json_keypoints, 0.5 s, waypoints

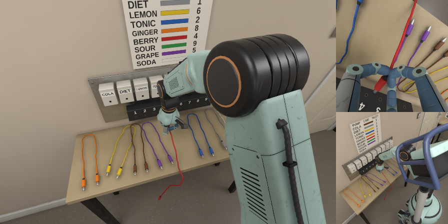R 505 56 941, 7 0 -100, 4 100 1, 0, tips 0 -13 133, 0 1 132, -9 4 131. Base. Camera 52 187 1515, 69 -20 -69, -28 -96 0
{"arm": {"points": [496.2, 55.5, 1060.5, 504.6, 46.0, 940.8, 505.3, 66.0, 940.9], "thumb": [0.0, -12.9, 132.5], "index": [-0.1, 0.7, 131.6], "middle": [-8.9, 4.2, 131.4]}, "base": [0.0, 0.0, 0.000]}

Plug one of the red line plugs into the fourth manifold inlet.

{"arm": {"points": [541.4, 55.6, 1028.6, 550.9, 38.0, 908.9, 552.5, 74.3, 909.2], "thumb": [0.0, 6.0, 116.8], "index": [-22.1, -12.5, 104.6], "middle": [14.5, -8.1, 108.0]}, "base": [-0.1, -0.3, 0.000]}
